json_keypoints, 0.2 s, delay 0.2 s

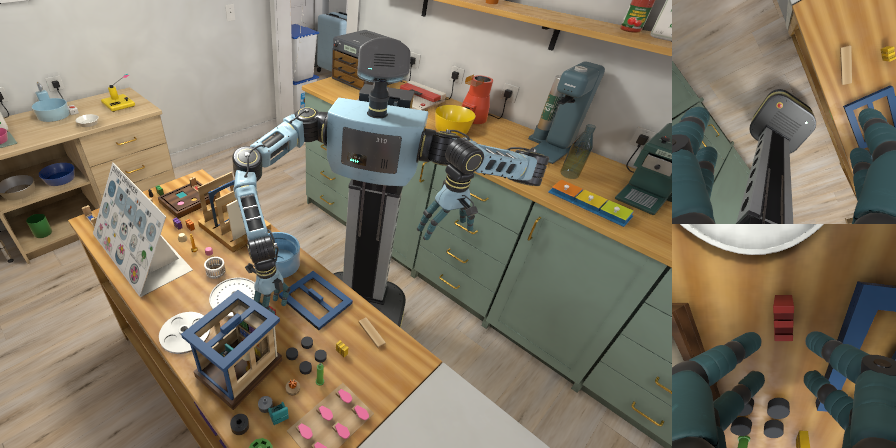R 574 -172 66, 4 12 -99, -94 35 0, 34, tips 19 -25 131, 19 25 131, -19 25 131, -19 -25 131. L 414 282 379, 0 0 -100, 57 -82 0, 112, tips 19 66 131, 19 -66 131, -19 -66 131, -19 66 131. Base. Camera 1352 223 1100, -75 -20 -63, -29 96 4
{"right": {"points": [568.8, -186.7, 185.4, 598.9, -181.2, 66.3, 548.8, -162.4, 66.6], "thumb": [18.6, -25.1, 130.8], "index": [18.6, 24.7, 131.0], "middle": [-18.6, 24.8, 131.0], "ring": [-18.6, -24.8, 131.0]}, "left": {"points": [414.4, 281.8, 499.2, 451.9, 227.6, 379.3, 376.5, 335.6, 379.2], "thumb": [18.6, 66.1, 131.0], "index": [18.6, -66.1, 131.0], "middle": [-18.6, -66.1, 131.0], "ring": [-18.6, 66.1, 131.0]}, "base": [0.0, 0.0, 0.000]}

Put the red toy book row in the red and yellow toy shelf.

{"right": {"points": [567.8, -188.0, 150.8, 598.2, -183.0, 31.7, 548.2, -163.4, 31.9], "thumb": [18.6, -25.3, 130.8], "index": [18.6, 25.4, 130.7], "middle": [-18.6, 25.5, 130.7], "ring": [-18.6, -25.5, 130.7]}, "left": {"points": [414.7, 281.7, 499.2, 452.1, 227.6, 379.1, 376.7, 335.6, 379.2]}}
